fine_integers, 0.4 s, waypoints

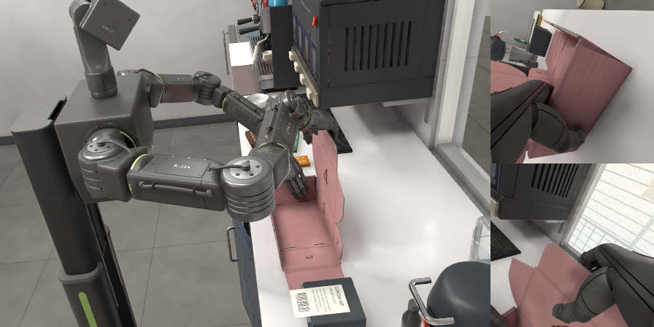R 565 28 1141, 10 37 -93, 92 31 22, 44, tips 13 11 105, 17 68 105, 3 68 105, -10 68 102, -23 70 92. L 521 112 913, 41 -2 -91, 5 100 -1, 28, tips 13 -27 103, 17 -67 106, 4 -67 105, -11 -72 102, -23 -72 92. Base. Camera 315 -1042 1725, 4 86 -51, 99 -10 -8
56495,2800,114071,-16827,-24389,-5494,4420,1254,1097,10473,1745,6803,10525,310,6750,10510,-1034,6809,10221,-2276,6988,9212,52075,11196,91313,636,27132,-214,2765,1339,-2659,10308,1716,-6665,10563,356,-6704,10479,-1072,-7209,10171,-2269,-7223,9169,0,0,0

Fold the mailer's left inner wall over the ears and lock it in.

56490,2793,114073,-16829,-24392,-5492,4392,1253,1104,10390,1748,6761,10524,315,6715,10506,-1034,6765,10238,-2265,6986,9213,52260,11801,90874,770,27104,-233,2984,1256,-2239,10404,1715,-6480,10499,357,-6345,10480,-1073,-6063,10181,-2291,-6263,9171,-1,-6,1
